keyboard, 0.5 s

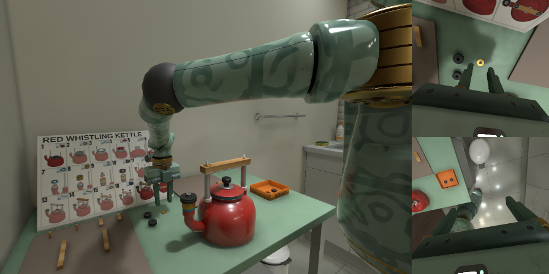R 499 -66 825, -2 100 2, 84 1 54, 110. L -145 297 600, 1 100 0, 84 -1 55, 32. Base. Camera 345, 0 13 99, 100 0 0

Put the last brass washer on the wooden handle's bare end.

L> a1 f32 w1 x4
